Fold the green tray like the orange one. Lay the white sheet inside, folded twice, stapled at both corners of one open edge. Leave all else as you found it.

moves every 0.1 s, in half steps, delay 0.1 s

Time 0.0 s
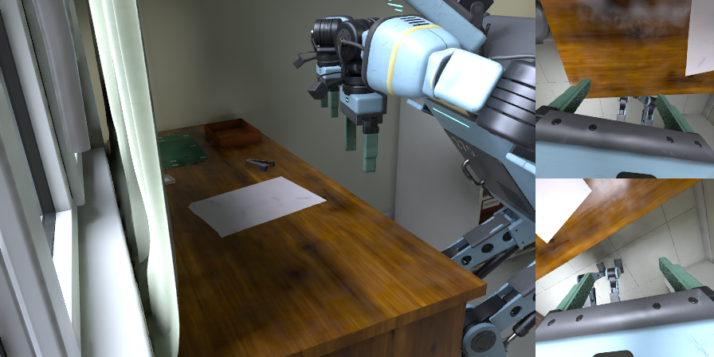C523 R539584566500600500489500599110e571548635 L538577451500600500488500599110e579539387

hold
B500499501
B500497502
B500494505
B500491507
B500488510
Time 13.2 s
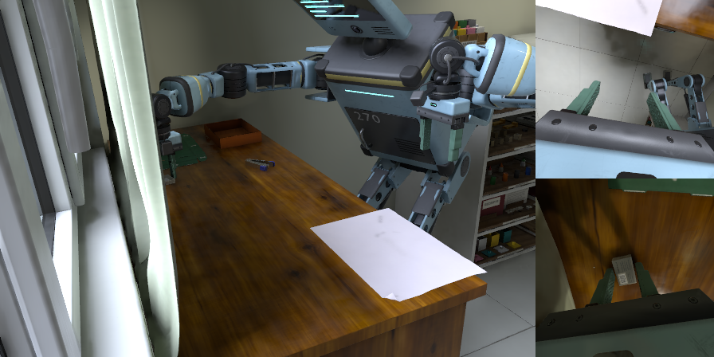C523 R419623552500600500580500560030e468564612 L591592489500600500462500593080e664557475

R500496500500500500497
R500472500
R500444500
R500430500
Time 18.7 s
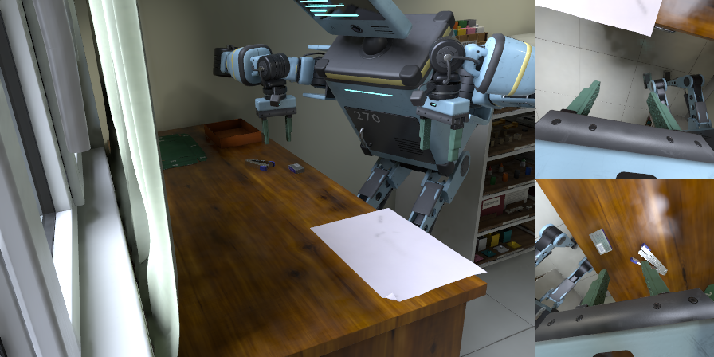C523 R500604569500600500402500482056e464553635 L591591490500600500462500593080e664557475

R408494555500536500505e501512586
R410496558502536501500e506510579
R410496556502534501500e509508578
R408500555500534500500
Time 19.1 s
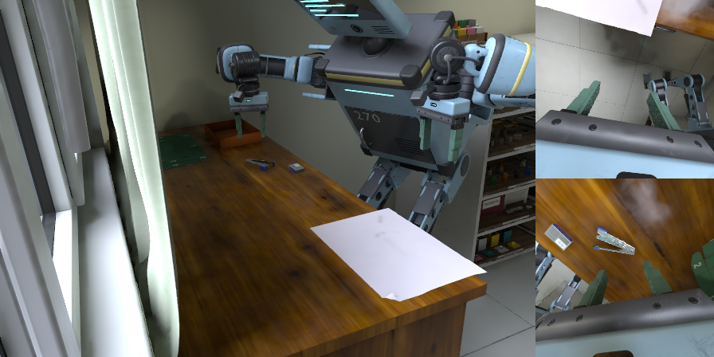C523 R480603581500600500400500509061e464555654 L591592489500600500462500593080e664557475

R409500553500536500505
R408502555500536500500
R408500555501536503500
R408500555501536503500
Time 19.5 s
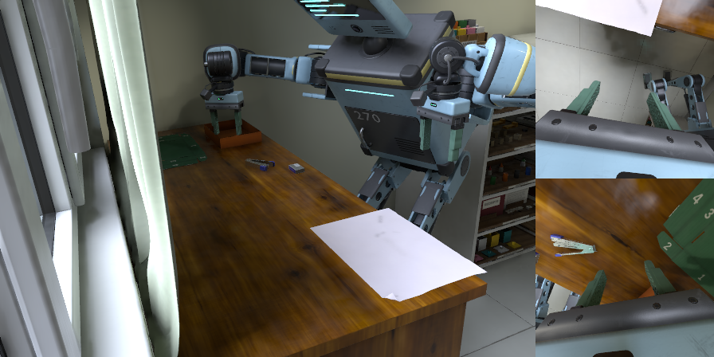C523 R460603593501600500406501534066e466558668 L591592489500600500462500593080e664557475

R411500554500536500505
R408500555500534500500e510500525 Le500502500
R408500555500534500500
R409498553500536500500
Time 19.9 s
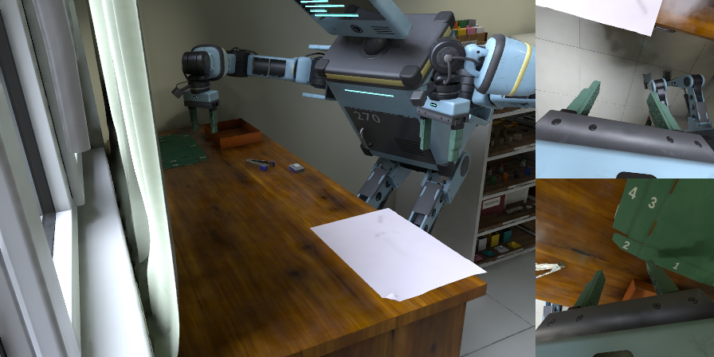C523 R441603604501600500418501558071e469560675 L591592489500600500462500593080e664557475

R411500554502536501505
R409500553501536503500
R409500553499536502500
R408502555499534502500e493496485
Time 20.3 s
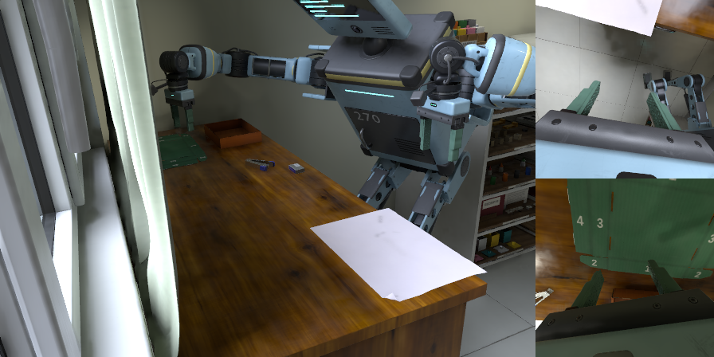C523 R421603616501600500437501577076e469561676 L591592489500600500462500593080e664557475

R412508552502534501505e490494475
R429534539502536501500e490502475
R451558526501534503500e493514485
R475546514501520503500
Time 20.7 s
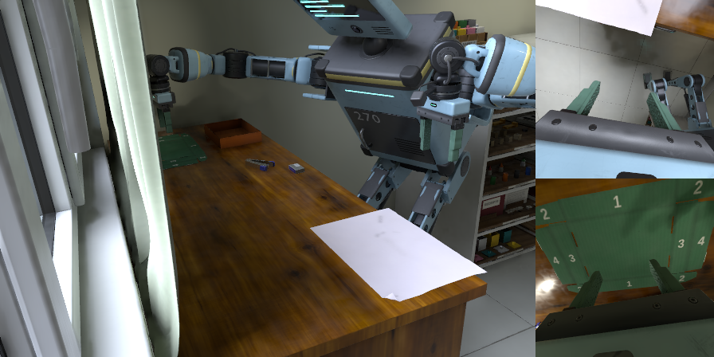C523 R405608626501600500459500591081e467561671 L591592489500600500462500593080e664557475

hold
hold
R501498498500500500500
R498500499
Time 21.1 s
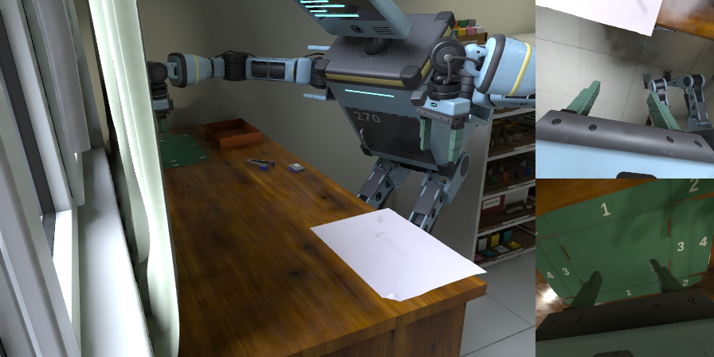C523 R403612627500600500464500593081e467562671 L591592489500600500462500593080e664557475

hold
hold
R501536498
R501570498
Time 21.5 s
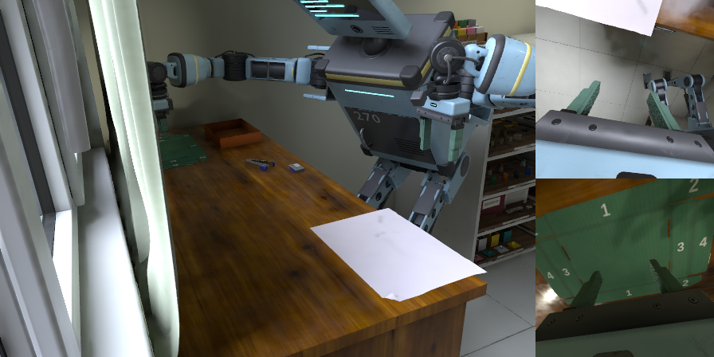C523 R402612627500600500464500593081e467562670 L591592489500600500462500593080e664557475

R499568502
R499542502
R500518500
hold
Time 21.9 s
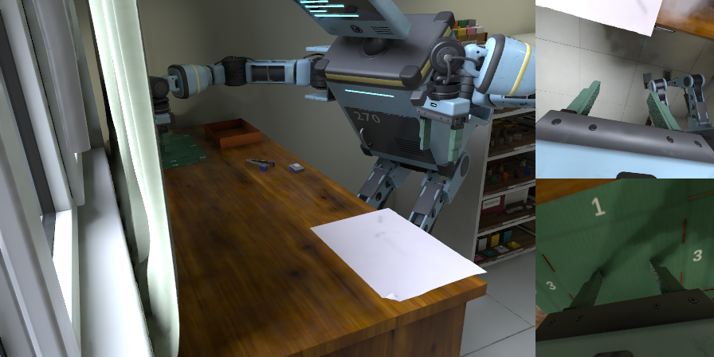C523 R402624627500600500464500593081e466566671 L591592489500600500462500593080e664557475

hold
R500506500
R500510500
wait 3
R517512466
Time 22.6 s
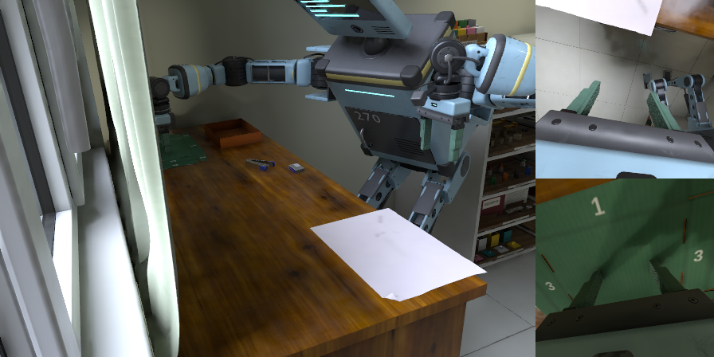C523 R402624627500600500464500593081e466567671 L591592489500600500462500593080e664557475

R534512432e497494486
R544512412
R544514412
R543512414
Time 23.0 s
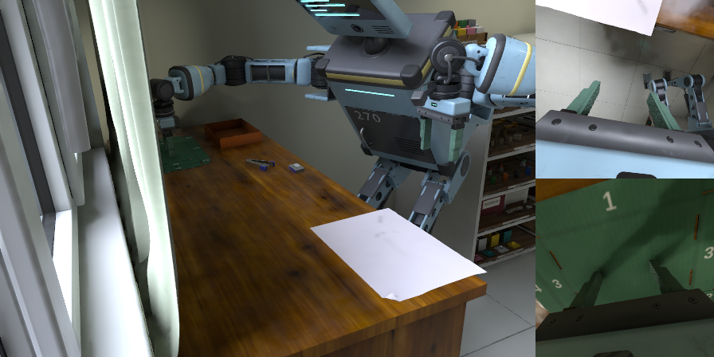C523 R409624614500600500464500593081e466566668 L591592489500600500462500593080e664557475

R543512414
R543512414
R497502503
hold
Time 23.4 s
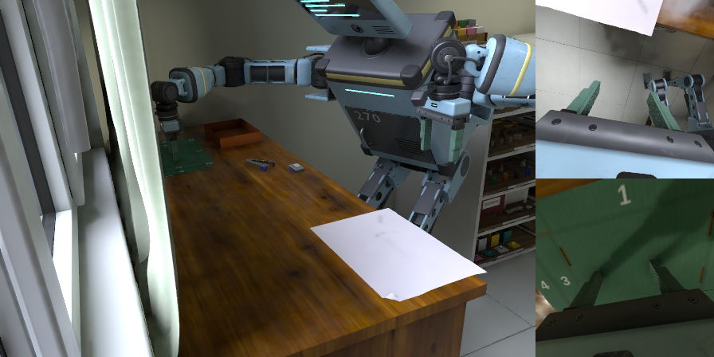C523 R414624605500600500464500593080e464566664 L591592489500600500462500593080e664557475

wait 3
R500504500
R502506494
R516506470
R531506441
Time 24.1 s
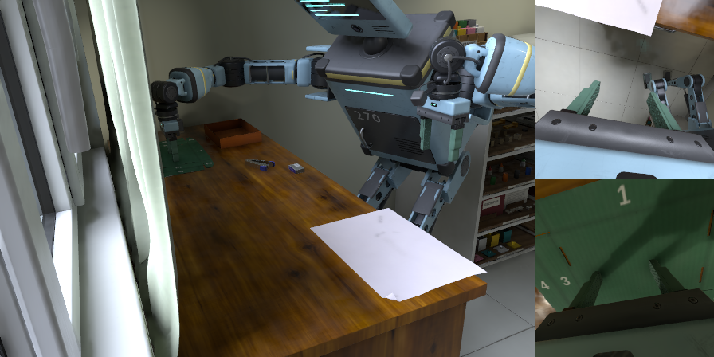C523 R414624604500600500465500593081e464566663 L591592490500600500462500593080e664557475

R537508424500500500500
R538506422
R540508423e492498452
R540508423e494496448
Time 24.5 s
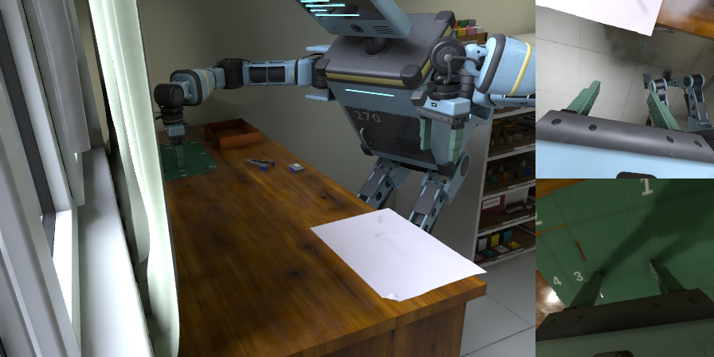C523 R422624589500600500465500594081e463566656 L591592489500600500462500593080e664557475

R540506423e496498449
R537506424e497500445
R537506424e499502442
R538506422e501500436
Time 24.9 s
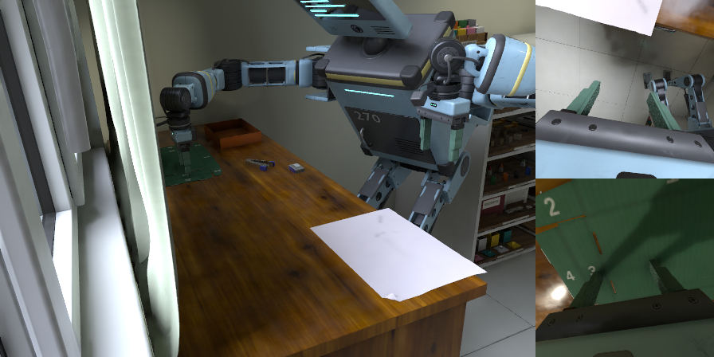C523 R430624573500600500465500593081e462565645 L591591489500600500462500593080e664557475

R537506424
R496506505
hold
hold
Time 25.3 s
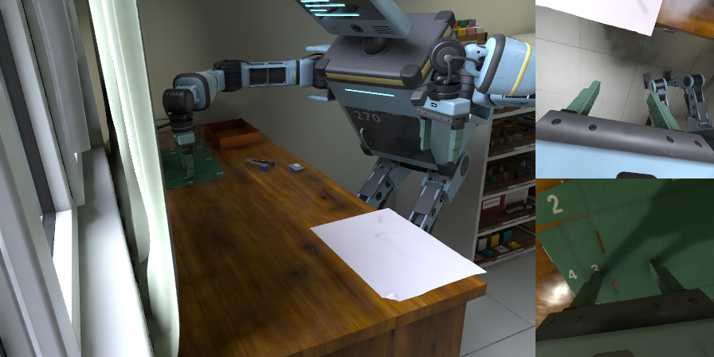C523 R432624569500600500464500593080e462565641 L591592489500600500462500593080e664557475

hold
hold
R487470529500476500500
R475444559503450499500
R466450583503440499500
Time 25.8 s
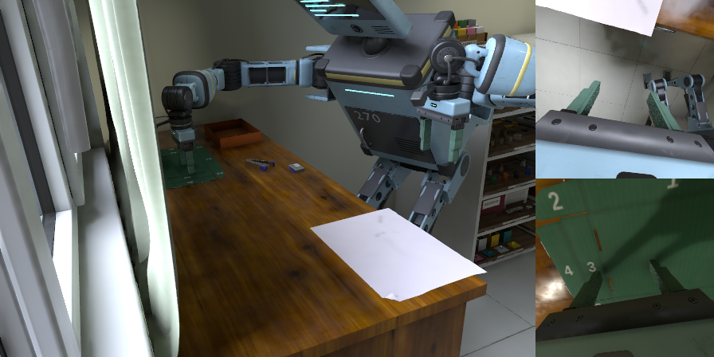C523 R430620573500600500454500589081e462565642 L591592489500600500462500593080e664557475

R463480593503440499500
R458496600501440498500e507498567
R458500600503440499500e509498561
R458498600503440499500e513500561
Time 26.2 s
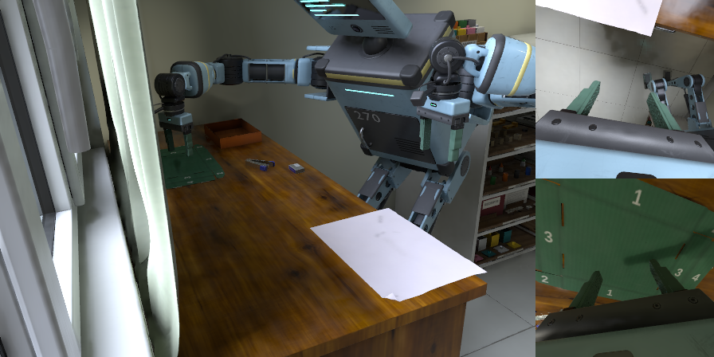C523 R422616593500600502420499560081e463563656 L591592489500600500462500593080e664557475

R459500598503440499500
R456500599503440499500
R456500599503440499500
R459500598502440501500
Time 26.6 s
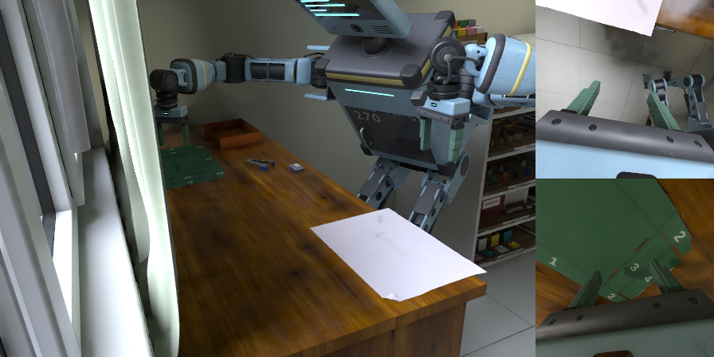C523 R413616614500600504402499520081e466564667 L591592489500600500462500593080e664557475

R459506598502438501500
R461526590503438499500
R470544574503444499500
R482544542502464501500
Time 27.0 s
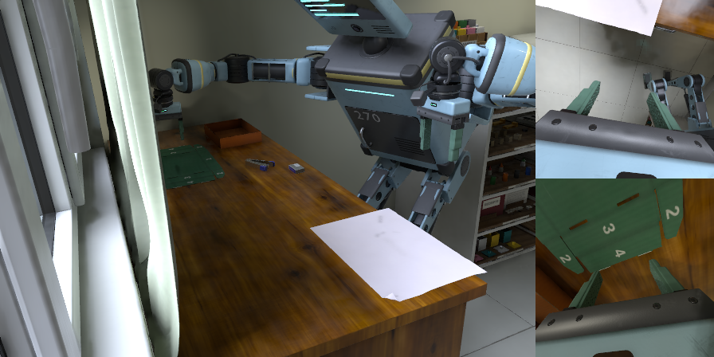C523 R404619634499600505403500475081e468565675 L591592489500600500462500593080e664557475

R494532515e500502504
R501518498
hold
hold
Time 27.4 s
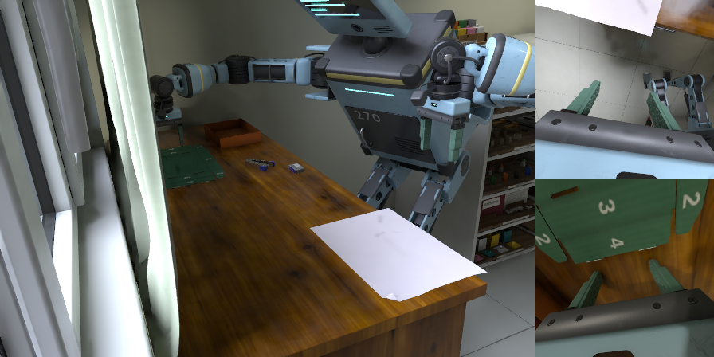C523 R403625637498600505406500465080e469567677 L591592489500600500462500593080e664557475

R502504494
R504502489
R508500479
R509500471
R513500466
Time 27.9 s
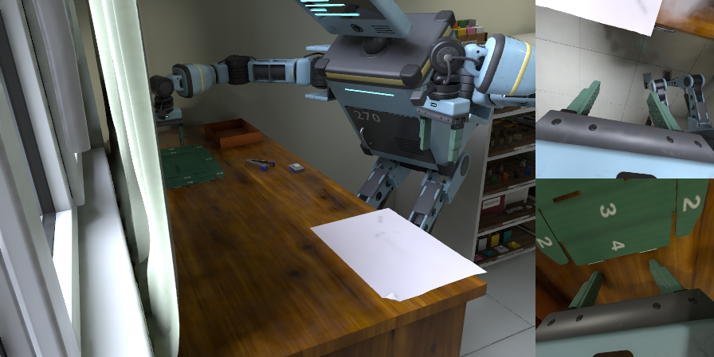C523 R404625636498600505406500465081e469567677 L591592490500600500462500593080e664557475

R515500465
R519500460500498500500
R522500453
R526500443
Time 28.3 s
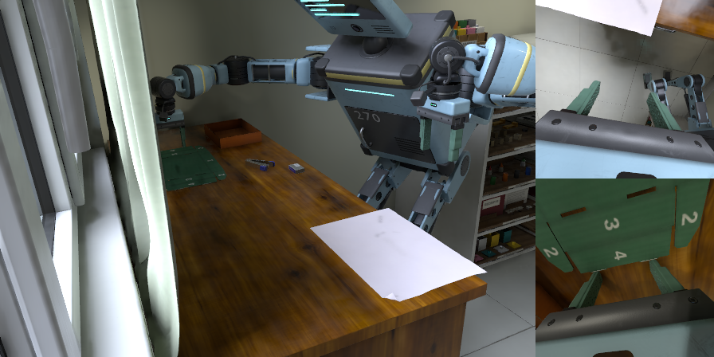C523 R407625628498600505406500465081e468567675 L591592489500600500462500593080e664557475

R528500438500498500500
R530500437e489494472
R531500435e490492470
R531500435500498500500e492496471
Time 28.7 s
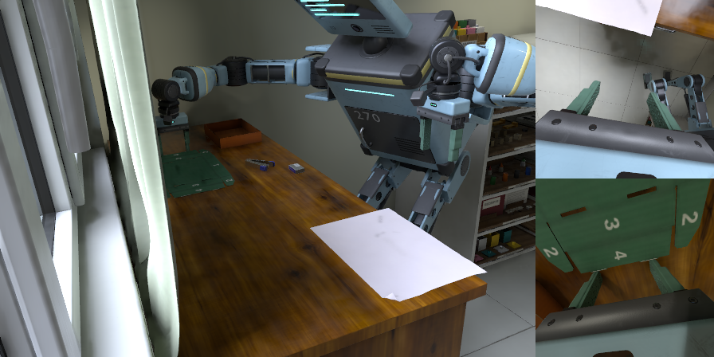C523 R413625616498600505407500463081e466566670 L591592489500600500462500593080e664557475

R533500436e491498469
R533500436
R535500436498500499500
R534502438
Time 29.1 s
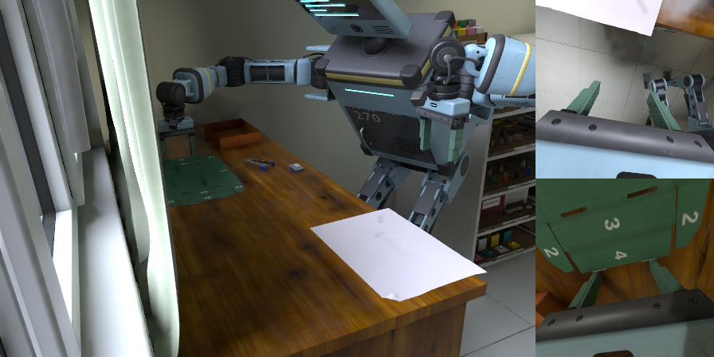C523 R420625602497600505407500462081e464566663 L591592489500600500462500593080e664557475

R536500439
R538500435
R537500437e494494459
R536500439e494492453
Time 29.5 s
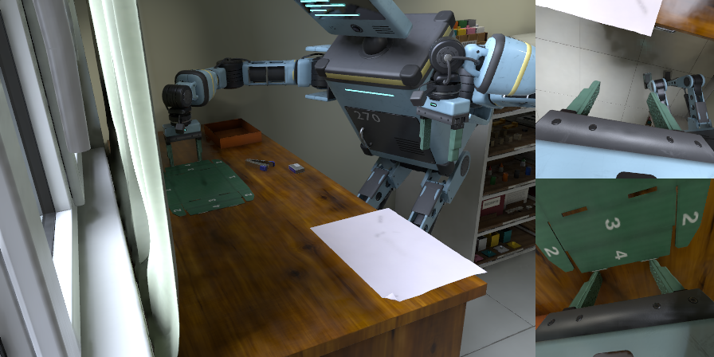C523 R428625588498600505407500463081e463566656 L591592489500600500462500593080e664557475

R536500439
R534500438
R536502439
R539500438
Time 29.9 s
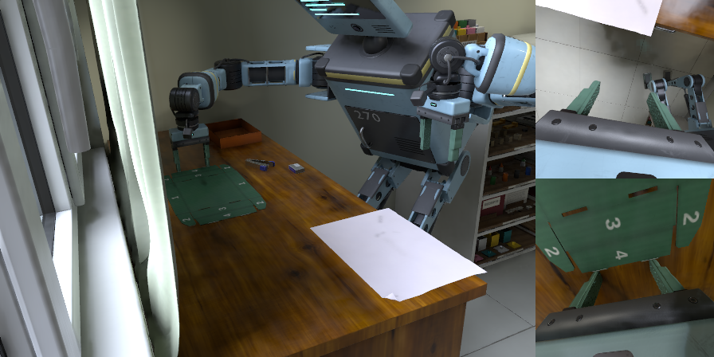C523 R436625575498600505407500463081e462565646 L591592489500600500462500593080e664556475

R540500440
R542500441e503494448
R543500444e504494450
R544500442e507496449
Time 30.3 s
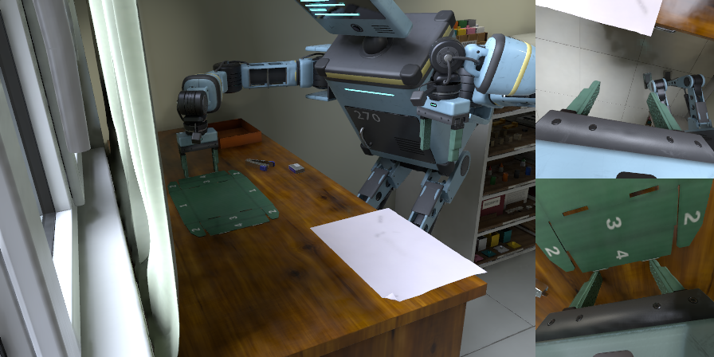C523 R444625562498600505407500463081e462565635 L591592489500600500462500593080e664557475

R544500442
R544500442
R542500445
R533500457
